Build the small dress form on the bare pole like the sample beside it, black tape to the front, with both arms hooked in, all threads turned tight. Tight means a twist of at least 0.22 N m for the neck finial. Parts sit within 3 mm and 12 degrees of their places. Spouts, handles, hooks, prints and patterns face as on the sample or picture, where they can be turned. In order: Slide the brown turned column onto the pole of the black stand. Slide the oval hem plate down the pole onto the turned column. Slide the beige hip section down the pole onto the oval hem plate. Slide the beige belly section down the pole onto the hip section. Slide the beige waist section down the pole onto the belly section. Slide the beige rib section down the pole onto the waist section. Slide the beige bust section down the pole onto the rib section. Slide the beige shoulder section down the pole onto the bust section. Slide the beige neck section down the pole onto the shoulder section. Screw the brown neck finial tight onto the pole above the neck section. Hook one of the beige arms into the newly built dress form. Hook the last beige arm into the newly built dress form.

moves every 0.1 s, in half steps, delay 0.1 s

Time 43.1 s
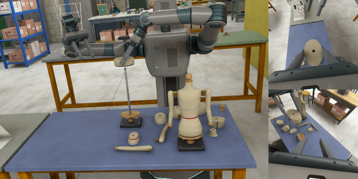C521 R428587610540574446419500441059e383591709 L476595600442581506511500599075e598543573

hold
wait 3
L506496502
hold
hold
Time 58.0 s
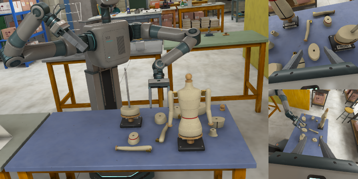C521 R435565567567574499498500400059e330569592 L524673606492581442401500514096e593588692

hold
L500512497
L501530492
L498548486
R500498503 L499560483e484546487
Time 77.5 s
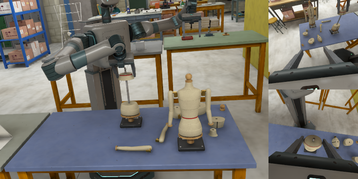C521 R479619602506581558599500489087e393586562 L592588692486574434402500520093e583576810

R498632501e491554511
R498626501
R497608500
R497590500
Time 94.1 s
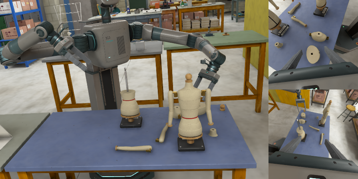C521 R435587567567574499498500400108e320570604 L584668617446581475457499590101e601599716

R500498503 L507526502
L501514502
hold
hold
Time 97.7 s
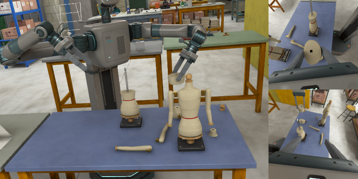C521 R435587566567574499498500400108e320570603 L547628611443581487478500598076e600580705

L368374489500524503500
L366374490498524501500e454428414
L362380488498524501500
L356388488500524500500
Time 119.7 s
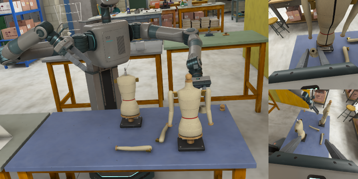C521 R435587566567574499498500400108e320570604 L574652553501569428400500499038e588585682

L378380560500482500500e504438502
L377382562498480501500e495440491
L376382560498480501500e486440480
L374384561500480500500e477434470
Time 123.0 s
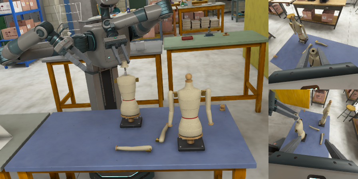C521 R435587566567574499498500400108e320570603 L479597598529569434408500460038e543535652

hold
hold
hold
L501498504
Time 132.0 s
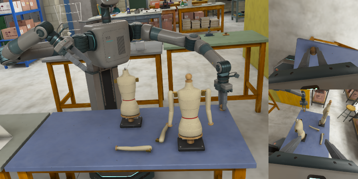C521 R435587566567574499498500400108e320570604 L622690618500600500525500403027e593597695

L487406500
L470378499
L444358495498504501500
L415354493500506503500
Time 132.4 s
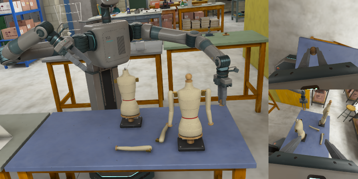C521 R435587566567574499498500400108e320570604 L621679618501600500525500403027e596591698

L390362490501510502500e510418512
L372372488501510502500
L359382485501512502500
L351390484501512502500
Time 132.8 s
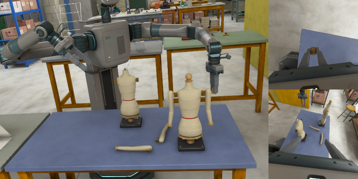C521 R435587567567574499498500400108e320569604 L606657616501600499521499402027e599578701

L348396484501512502500
L345398484501514502500
L344398485501514502500
L344398485501514502500
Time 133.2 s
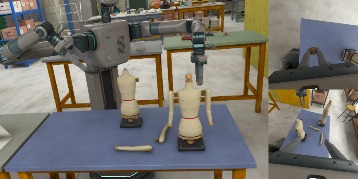C521 R435587566567574499498500400108e320569604 L583640613501600500514499401027e597568698

L342398484500512503500
L345400484500512503500
L345400484501512502500
L345400484501512502500e437432428
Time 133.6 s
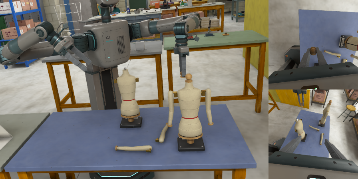C521 R435587566567574499498500400108e320569604 L558625610500600500507500400027e592559689

L345400484501514502500
L345402484500514500500
L342408484500514500500
L340416483500512500500
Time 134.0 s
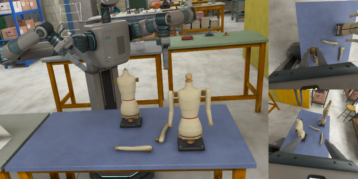C521 R435587566567574499498500400108e320570604 L534609607500600500500500400027e581548678

L334428483498512501500
L331444483498512501500
L337462483498510501500
L349480486501508502500
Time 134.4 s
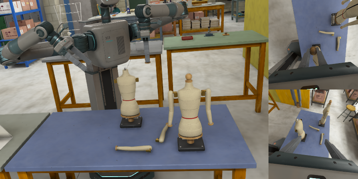C521 R435587566567574499498500400108e320570603 L508597604501600500493500400027e566539666

L370494489
L393506491
L421508493498502501500
L445508497
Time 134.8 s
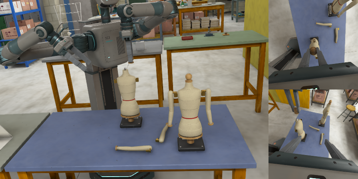C521 R435587566567574499498500400108e320570603 L486595601500600501490501401027e551536656

L469504500
hold
hold
hold
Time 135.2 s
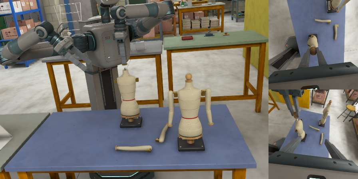C521 R435587566567574499498500400108e320570603 L479597600500600500489500401027e546536653

hold
L500500503
L500506503
L501510502
L503514503
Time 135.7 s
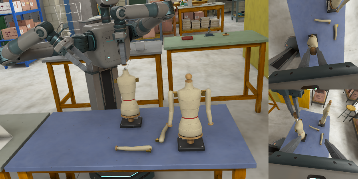C521 R435587566567574499498500400108e320570603 L479597600500600500489500401027e546536653

L503514503
L501514504
L500514503
L500514503
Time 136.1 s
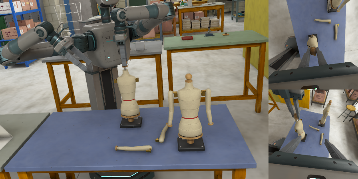C521 R435587566567574499498500400108e320570603 L479600600500600500489500401027e546538653

L500514503
L501514504
L501512504
L501510504
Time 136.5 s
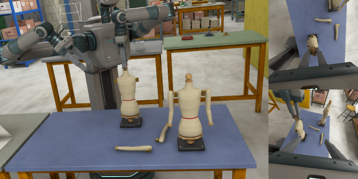C521 R435587566567574499498500400108e320570603 L479602600500600500489500401027e546539652

L500508503
hold
L501504504
hold
hold
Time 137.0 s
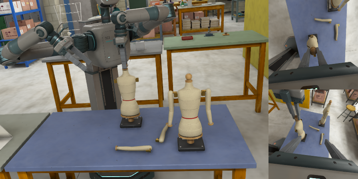C521 R435587567567574499498500400108e320570603 L479603600500600500489500401027e547540652

L501504504500546500500
L500504503500594500500
L500504503500634500500
L500504503500650500500
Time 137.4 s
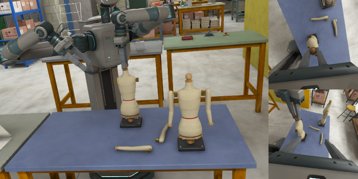C521 R435587566567574499498500400108e320570603 L479603600500600500463500407027e547541652

L498504504500656500500
L500504506500658500500
L500504506500660500500
L500504506500660500500
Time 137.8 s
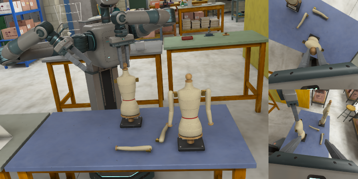C521 R435587566567574499498500400108e320570603 L479603600500600500406500465027e547546650

L500504506500660500500
L501504507500660500500
L501504507500660500500
L501504507500658500500
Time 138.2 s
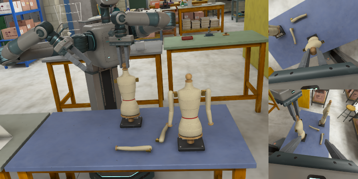C521 R435587566567574499498500400108e320570603 L479603600500600500412500548027e547551649

L501504507500644500500
L502504509500614500500
L504504507500586500500
L504504507500566500500
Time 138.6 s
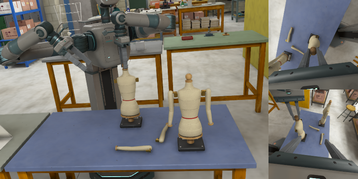C521 R435587566567574499498500400108e320570603 L479603600500600500467500594027e547554648

L504504507500558500500
L504504507500554500500
L501498504500496500500
hold
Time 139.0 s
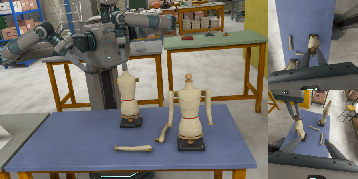C521 R435587566567574499498500400108e320570603 L479603600500600500497500600027e547556648

hold
hold
hold
L501498504500534500500e502468509
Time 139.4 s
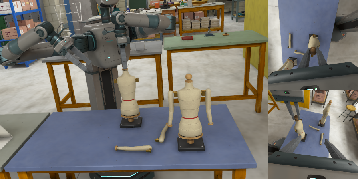C521 R435587566567574499498500400108e320570603 L479603600500600500486500599027e547555648

L501498504500570500500e499450511
L502498506500600500500
L502498506500608500500
L502498506500598500500
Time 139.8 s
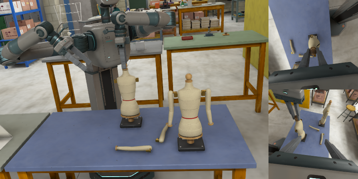C521 R435587567567574499498500400108e320570603 L479603600500600500520500598027e547550649

L502498506500578500500e497496500
L501498504500550500500
hold
L501498504500512500500
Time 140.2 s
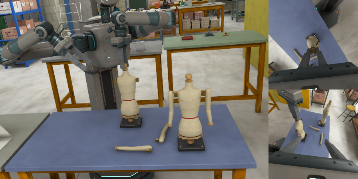C521 R435587566567574499498500400108e320570603 L479603600500600500557500582027e547550649

hold
hold
hold
L501498504500534500500
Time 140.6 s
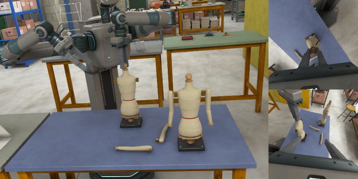C521 R435587566567574499498500400108e320570603 L479603600500600500560500580027e547549649

L502498506500570500500
L502498506500598500500e497494500
L502498506500606500500e497486503
L502498506500596500500
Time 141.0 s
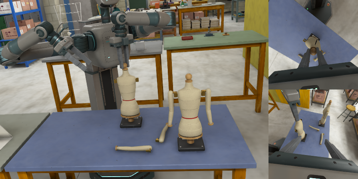C521 R435587566567574499498500400108e320570603 L479603600500600500584500554027e547550649

L502498506500578500500
L501498504500550500500
L501498504500528500500
hold
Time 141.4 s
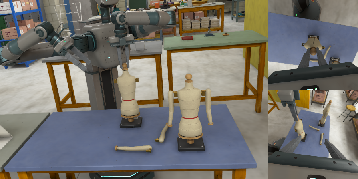C521 R435587566567574499498500400108e320570603 L479603600500600500598500517027e547549650

hold
hold
hold
L501506504500520500500
L501512504500542500500
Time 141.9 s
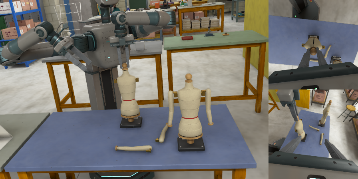C521 R435587566567574499498500400108e320570603 L479603600500600500599500514027e547549650

L502514506500560500500
L502514506500566500500
L502514506500560500500
L502514506500548500500
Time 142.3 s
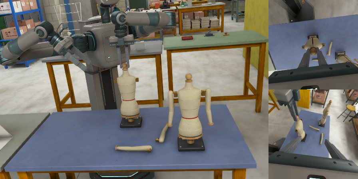C521 R435587567567574499498500400108e320570603 L479603600500600500599500488027e547551649

L501514504500532500500
hold
hold
hold
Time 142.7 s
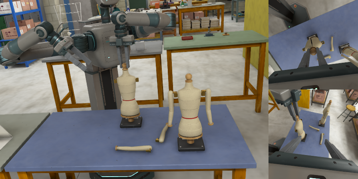C521 R435587567567574499498500400108e320570603 L479603600500600500594500467027e548552649

hold
hold
L502518506502520499500
L502520506502542499500
L502520506502560499500
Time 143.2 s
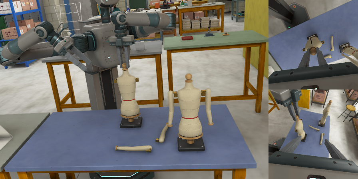C521 R435587567567574499498500400108e320570603 L479603600500600500593500464027e547552649

L502522506502566499500
L502522506502560499500
L502522506502550499500
L502520506502532499500
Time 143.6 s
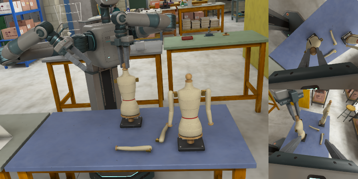C521 R435587567567574499498500400108e320570603 L479603600500600500577500436027e547554648

hold
hold
hold
hold
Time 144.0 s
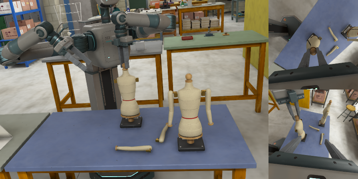C521 R435587567567574499498500400108e320570603 L479603600500600500567500426027e547555648

hold
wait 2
L501520504502492499513e500500500
L501520504502452499500e500486503
L500510503500406500500e500474506
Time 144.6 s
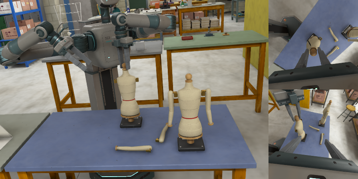C521 R435587566567574499498500400108e320570603 L479606600500600500569500427040e547555648

L498498504500370500500e498466507
L497496505500352500500
L498496504498346501500
L500498503500344500500
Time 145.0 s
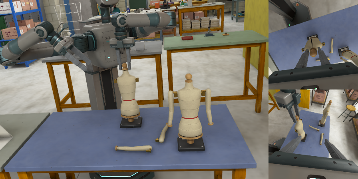C521 R435587567567574499498500400108e320570603 L479606600500600500599500486040e548550649

L498500501498344501500
L498498501500342500500
L497498503498342501500
L500498503500342500500e492462509
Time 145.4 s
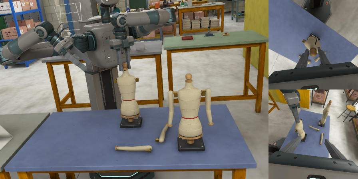C521 R435587566567574499498500400108e320570603 L479606600500600500576500565040e547546651

L500498503498342501500
L501498502500342500500
L501498502498342501500
L501498502498340501500
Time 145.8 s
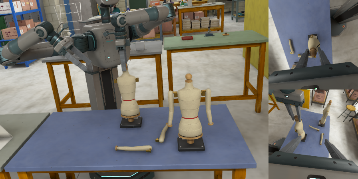C521 R435587566567574499498500400108e320570603 L479606600500600500501500600040e546539652

L501498502498338501500e485454513
L501498502500336500500
L501498502500334500500
L501498502500334500500
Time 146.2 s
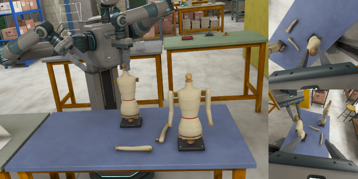C521 R435587566567574499498500400108e320570603 L479606600500600500423500564040e544532654

L503498503498334501500
L503498503498336501500e470444517
L504498505498344501500
L503498503500364500500
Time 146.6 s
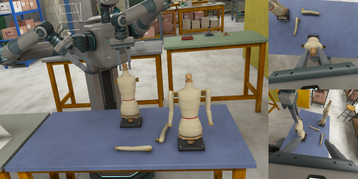C521 R435587566567574499498500400108e320570603 L479606600500600500402500480040e541524657

L501498504500396500500
L500498503500436500500
hold
L503498503
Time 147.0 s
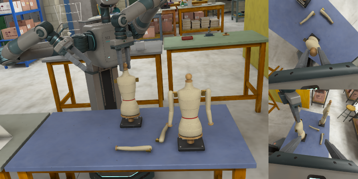C521 R435587566567574499498500400108e320570603 L479606600500600500427500432040e537517659

hold
hold
hold
L500498503500546500460
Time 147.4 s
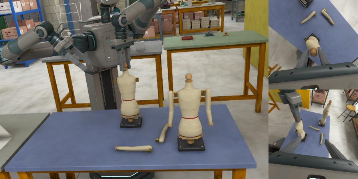C521 R435587566567574499498500400108e320570603 L479606600500600500428500430040e536517660

L500498503500592500500
L501498504500628500500
L501498504500644500500
L500498506500648500500
